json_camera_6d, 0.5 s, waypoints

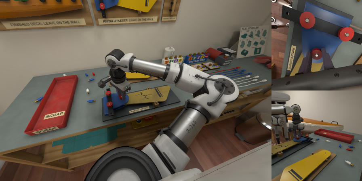R -81 33 530, 0 71 71, -74 -48 47, 27. Base. Camera 473, 0 -71 -71
{"arm": {"position": [-0.081, 0.033, 0.530], "rotation": [-0.670, 0.523, -0.526, -0.742, -0.476, 0.472], "gripper": 0.027}, "base": [0.000, 0.000, 0.000]}

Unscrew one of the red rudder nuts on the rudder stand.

{"arm": {"position": [-0.081, 0.032, 0.530], "rotation": [0.393, 0.655, -0.645, -0.919, 0.277, -0.279], "gripper": 0.000}, "base": [0.000, 0.000, 0.000]}
